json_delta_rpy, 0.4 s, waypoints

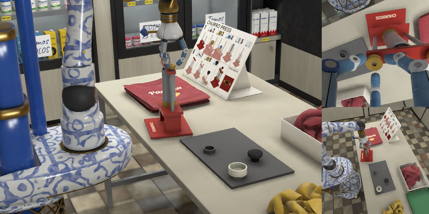R 423 108 284, 1 0 -100, 76 65 0, 37, tips 0 -27 146, 23 13 146, -23 14 146. Camera -276 -1585 851, 33 87 -37, 93 -37 -4

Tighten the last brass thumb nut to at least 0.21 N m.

{"arm": {"position": {"x": 0.1, "y": -0.8, "z": -0.3}, "rotation": {"roll": -0.1, "pitch": 0.5, "yaw": 51.5}, "thumb": {"thumb_x": 0.0, "thumb_y": 0.8, "thumb_z": -0.2}, "index": {"index_x": 0.5, "index_y": 0.2, "index_z": 0.1}, "middle": {"middle_x": -0.1, "middle_y": 0.1, "middle_z": -0.1}}}
